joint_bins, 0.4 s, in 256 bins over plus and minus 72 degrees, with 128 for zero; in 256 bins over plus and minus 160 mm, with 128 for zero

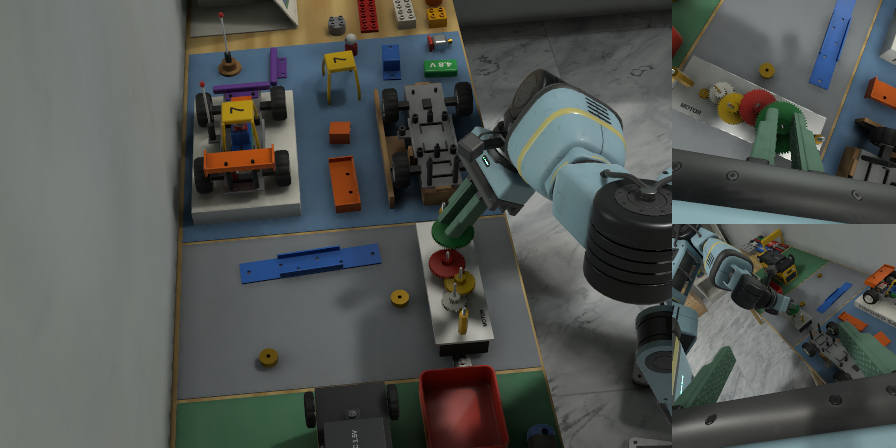R joints 108 30 -30 123 -82 80 16, 409 -38 1157, 15 87 -48, 97 -22 -10, 110. L joints -30 123 56 138 -120 85 113, 468 300 881, 49 29 -82, 51 -86 0, 15. Torso joints 329. Base. Camera 373 1171 1887, 18 -63 -75, -97 -23 -5

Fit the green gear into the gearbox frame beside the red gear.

128 128 128 128 128 128 128 255 126 129 126 128 125 127 130 1 128 128 128 128
